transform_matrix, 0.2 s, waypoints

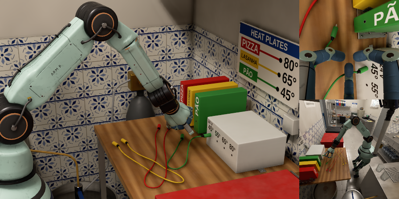R 609 182 76, 56 37 -74, 79 -52 34, 18, tips 0 -17 133, 15 9 132, -15 8 133. Base. Camera -13 -1258 817, 29 88 -37, 95 -31 0
matrix: 0.263 0.787 0.559 0.609 0.772 -0.519 0.367 0.182 0.578 0.335 -0.744 0.076; gripper: 0.018; thumb: 0.000 -0.017 0.133; index: 0.015 0.009 0.132; middle: -0.015 0.008 0.133
base: 0.000 0.000 0.000

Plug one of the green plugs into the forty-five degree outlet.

matrix: 0.044 0.907 0.419 0.601 0.831 -0.266 0.488 0.200 0.555 0.326 -0.766 0.058; gripper: 0.019; thumb: 0.000 -0.017 0.132; index: 0.015 0.008 0.132; middle: -0.016 0.008 0.133
base: -0.001 0.000 0.000
